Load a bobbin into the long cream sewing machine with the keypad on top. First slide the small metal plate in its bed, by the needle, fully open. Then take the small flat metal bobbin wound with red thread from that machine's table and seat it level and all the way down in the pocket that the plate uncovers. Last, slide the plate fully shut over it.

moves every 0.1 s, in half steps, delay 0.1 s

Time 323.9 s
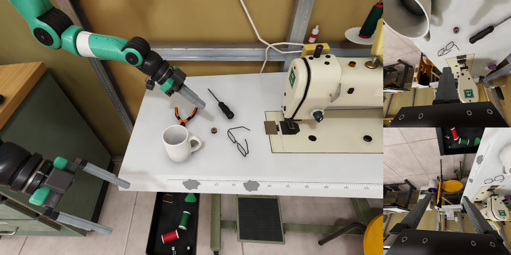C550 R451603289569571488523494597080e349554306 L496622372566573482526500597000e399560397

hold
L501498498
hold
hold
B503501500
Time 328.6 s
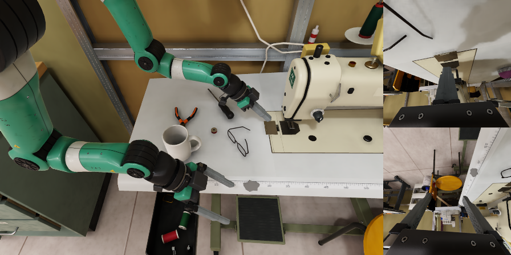C550 R510637301570571488523494597080e407589318 L555659384567572482526500597000e458595409

L509548496
L506540497
L503532499
R500500500 L498524499
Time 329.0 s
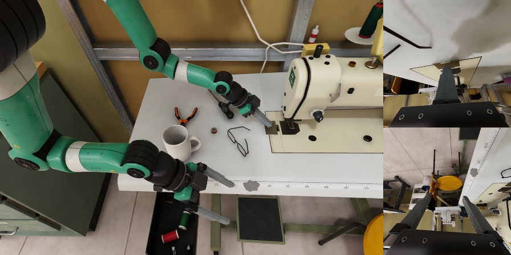C550 R510637301570571488523494597080e407589318 L557666383567572482526500597000e462594408

L495522502
L488514500
L476514502
L462514502
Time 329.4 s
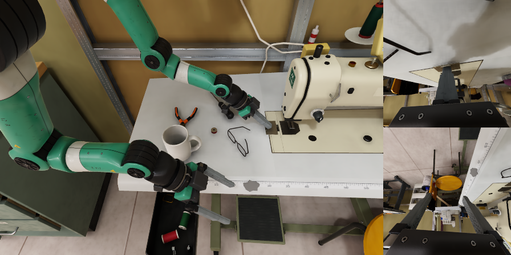C550 R510637301570571488523494597080e407589318 L556667384568571482526500597000e462594408

L452514503
L452514503
L457514503
L464514503
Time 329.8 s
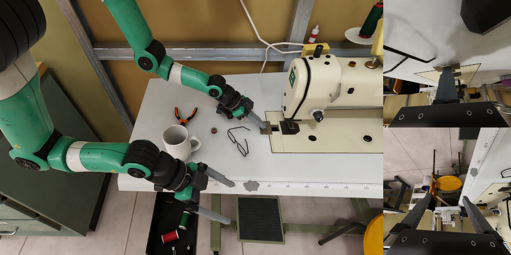C550 R510637301570571488523494597080e407589318 L550667384569571482526500597000e455595409

L471514502
L476514502
L478514502
L478514502
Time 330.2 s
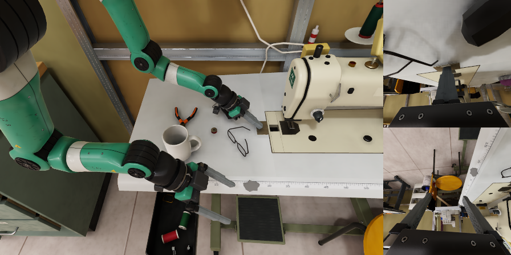C550 R510637301570571488523494597080e407589318 L548667384569570482526500597000e453596410

hold
hold
hold
L490500501
L495482502502502505534
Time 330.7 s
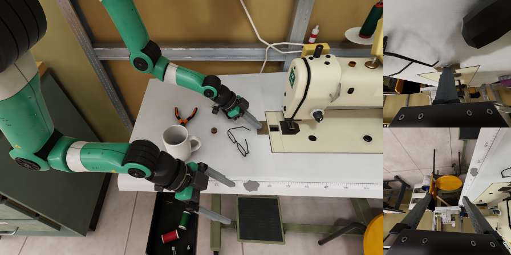C550 R510637301570571488523494597080e407589318 L548667384569571482526500597000e452596410

L477450501500504504500
L454424499499508502500
L420426498500512500500
L391444498500518500500
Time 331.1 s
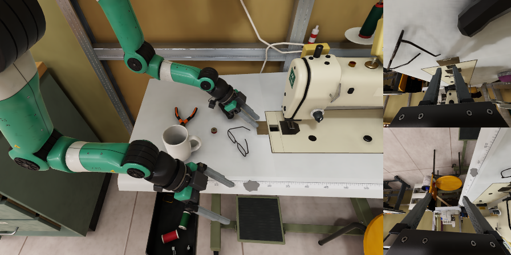C550 R510637301570571488523494597080e407589318 L541657384567572480529500596034e443596412

L370468498500520500500
L365486499500520500500
L368506498500518500500
L378518500500516500500
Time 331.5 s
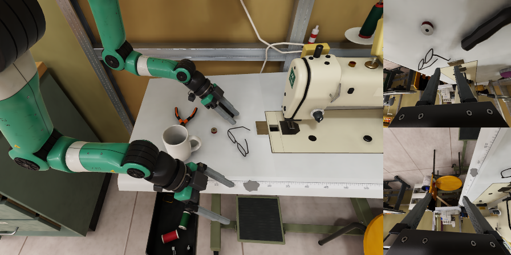C550 R510637301569571488523494597080e407589318 L519653384564572473540500592034e423594418

L404530499500514500500
L432536498
L462530499
hold
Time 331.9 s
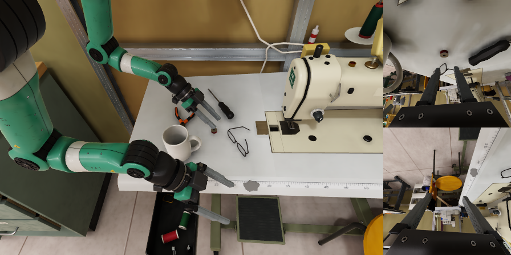C550 R510637301569571488523494597080e407589318 L505659384562572469545500589034e414590423

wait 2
L500500500
hold
L502508501
L503522499498502499500
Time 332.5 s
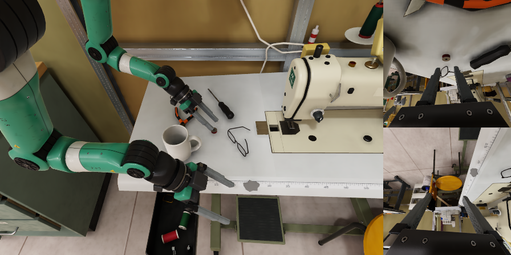C550 R510637301570571488523494597080e407589318 L505659384562572469545500589034e414590423

L504534498
L504534498
L501526498
L500514500
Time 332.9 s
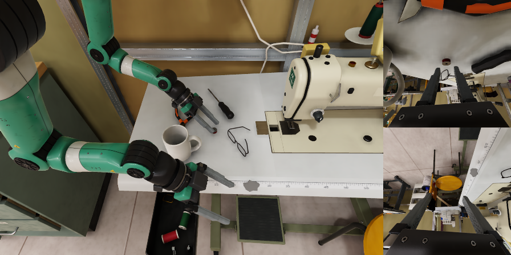C550 R510637301570571488523494597080e407589318 L505664384562572468546500589034e416591422

L500506500
hold
L500502500500500500466
hold
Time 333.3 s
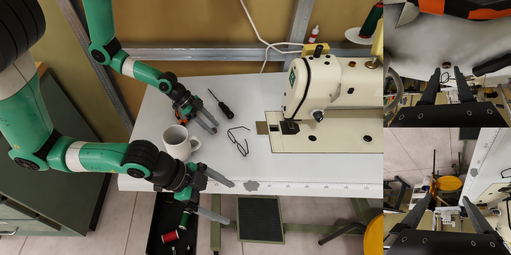C550 R510637301570571488523494597080e407589318 L505666384562571468546500589034e417591421

L500500500
hold
hold
hold
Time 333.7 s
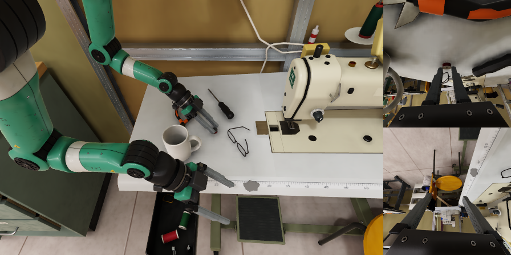C550 R510637301570571488523494597080e407589318 L505666384562571468546500589021e417591421

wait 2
L504480500502498501500
L512456500
L532432500502496501500
L556422499500492500500
L586438498500490500500
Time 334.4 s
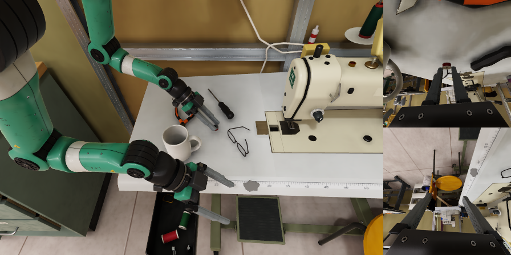C550 R510637301570571488523494597080e407589318 L510656384562572470544500590021e417591421

L608462499500488500500
L625484499500486500500
L629494500500484500500
L629500500500484500500
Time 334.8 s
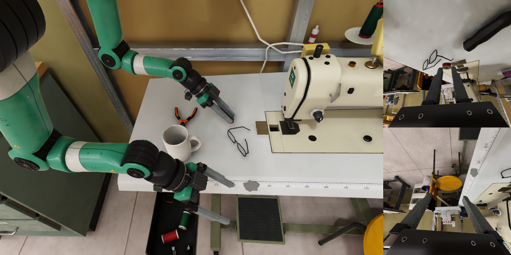C550 R510637301570571488523494597080e407589318 L527652383564572474538500592021e432596415

L626504500500484500500
L615514501500486500500
L598526501500490500500
L582542501500492500500
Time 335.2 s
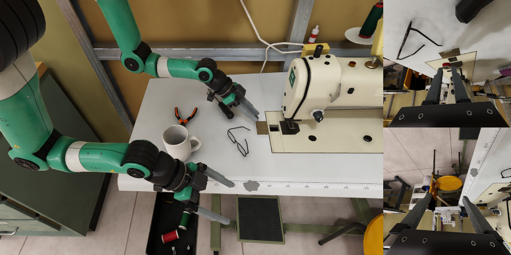C550 R510637301570571488523494597080e407589318 L548653383566572479530500595021e451596410

L572550499500494500500
L557550500
L544542500502496501500
L525526500
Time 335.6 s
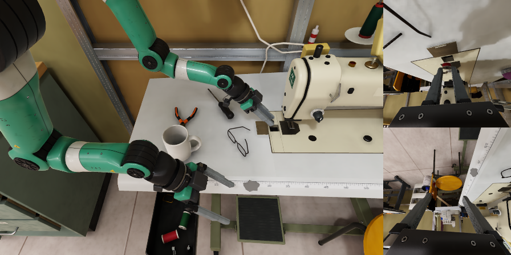C550 R510637301570571488523494597080e407589318 L560661383567572481527500596021e465593407

L512512500
hold
hold
hold
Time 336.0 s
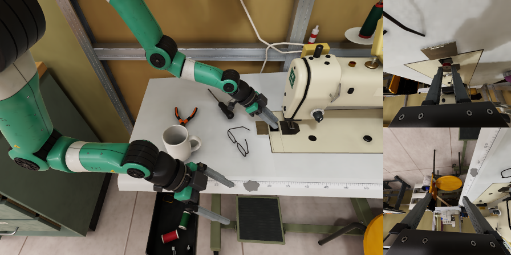C550 R510637301570571488523494597080e407589318 L562663383567572482526500597021e467592407

L500508500
L498516499499500497500
L500522500
L500520500499500497510
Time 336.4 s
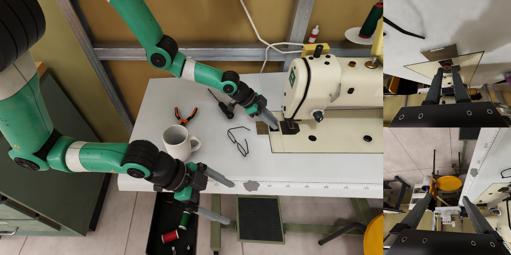C550 R510637301570571488523494597080e407589318 L562666383567572482526500597021e468592407

L500514500500500500506
hold
hold
hold
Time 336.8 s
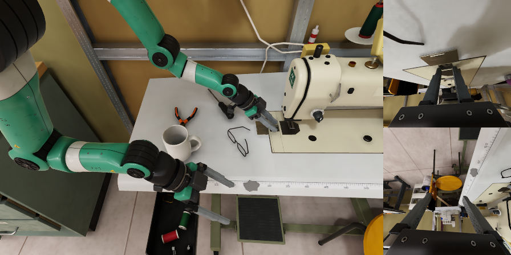C550 R510637301570571488523494597080e407589318 L562667383567572482526500597027e469591406

hold
L488484500500500500473
L477472501
L455476502
L444492505
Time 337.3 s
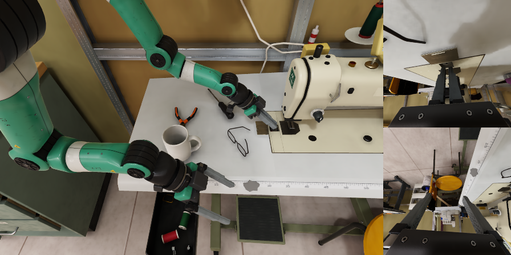C550 R510637301569571488523494597080e407589318 L560665383567572482526500597000e463593407

L450510504
L467522502
L484524500
L496522500
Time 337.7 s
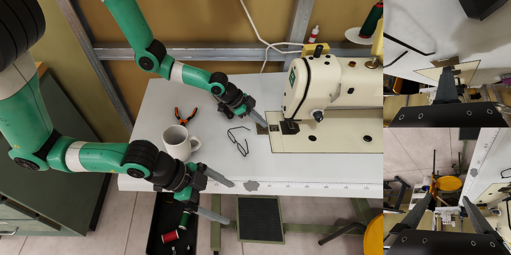C550 R510637301570571488523494597080e407589318 L552667384567572482526500597000e457595409

L504514500
L514512499
L522512498
L529512498
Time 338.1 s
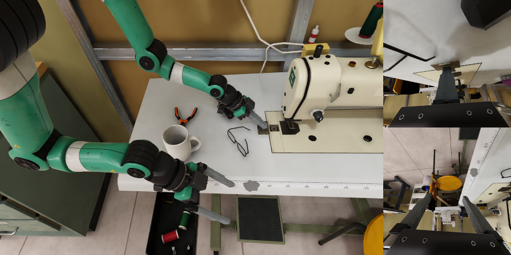C550 R510637301570571488523494597080e407589318 L554667384568571482526500597000e460594408

L531512497
L531512497
L526512499
L522512498
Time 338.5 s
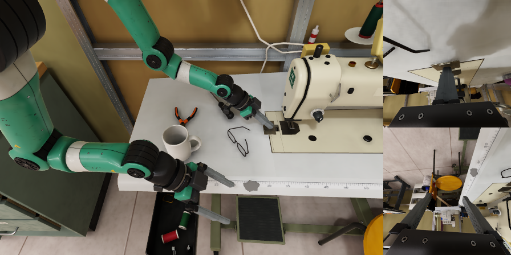C550 R510637301570571488523494597080e407589318 L560667383568571482526500597000e466592407

L516512500
L512512500
L507512499
L505512498
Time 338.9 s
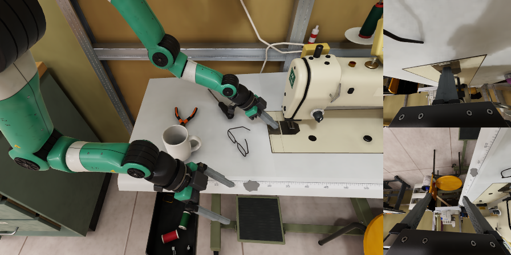C550 R510637301570571488523494597080e407589318 L563667383568571482526500597000e470591406

hold
L504512500
L504512500
hold
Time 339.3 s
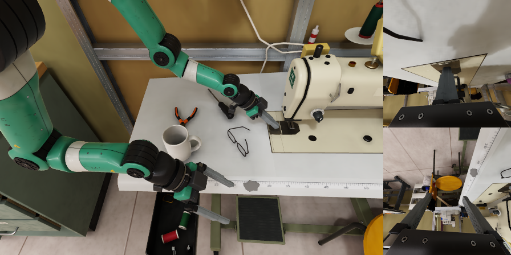C550 R510637301569571488523494597080e407589318 L563667383568571482526500597000e471591406

hold
hold
L500496500
L493480501
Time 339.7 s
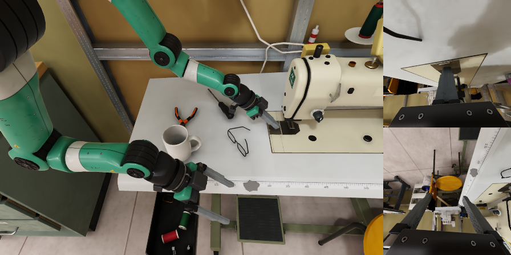C550 R510637301570571488523494597080e407589318 L563667383568571482526500597000e471591406

L470460504
L444444510500500500540
L426434513500502500540
L421430513500502500540
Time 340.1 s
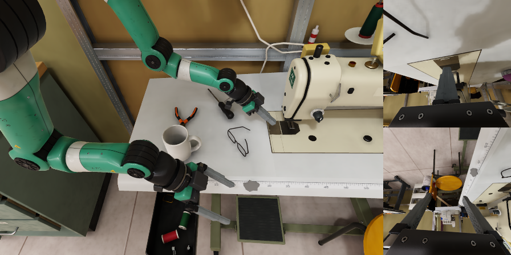C550 R510637301569571488523494597080e407589318 L556659384567572482526500597007e459595409

L434438511500500500540
L449452508498500499540
L472472505498500499540
L487486502500500500529
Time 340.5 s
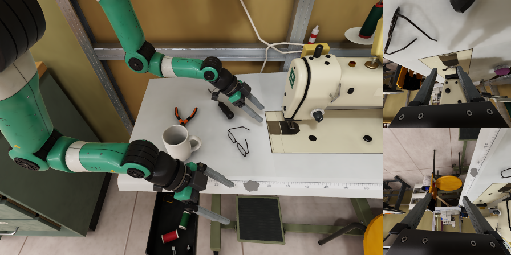C550 R510637301569571488523494597080e407589318 L546650386567572482526500597072e447596412

L497496501500500500500
hold
hold
hold
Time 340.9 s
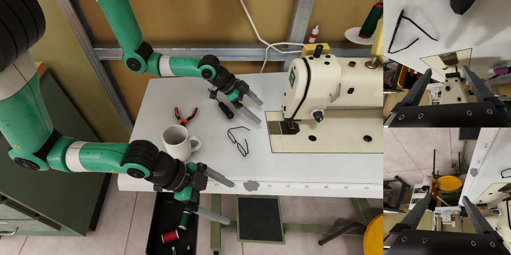C550 R510637301570571488523494597080e407589318 L546650386567572482526500597079e446596412

hold
hold
hold
hold
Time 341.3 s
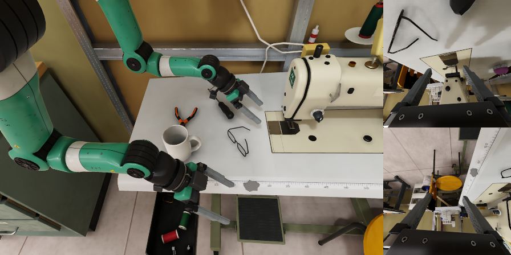C550 R510637301570571488523494597080e407589318 L546650386567572482526500597079e446596412

hold
hold
hold
hold
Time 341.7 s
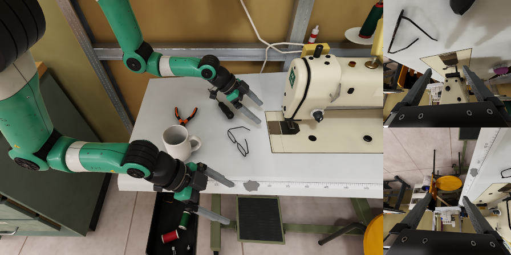C550 R510637301570571488523494597080e407589318 L546650386567572482526500597079e446596412

done
